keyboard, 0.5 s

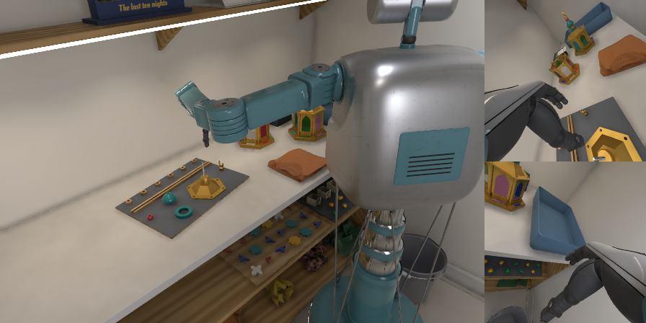R 662 591 1333, 0 100 0, -8 0 100, 96, tips 15 -12 123, 21 106 124, 4 106 125. L -142 541 1124, -1 100 -1, -30 -1 -95, 69, tips 15 -5 124, 21 -89 126, 4 -89 126. Base. Camera 733, -3 50 87, 100 6 0

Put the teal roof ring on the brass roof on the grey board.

L> a51 f31 s104 k1
